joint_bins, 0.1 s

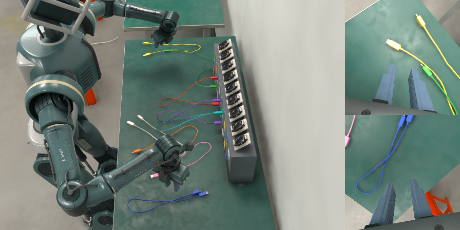R joints 38 71 -35 110 79 -95 -25, 405 -371 177, 4 6 -100, 83 -56 0, 24. L joints 31 64 -39 94 53 -111 147, 365 492 94, -30 36 -88, 77 63 0, 21. Torso joints 445. Base. Camera 408 -1256 1427, 0 69 -72, 100 -3 -2

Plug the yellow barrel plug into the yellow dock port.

128 128 128 128 128 128 128 55 125 130 132 120 132 130 133 48 128 128 128 128
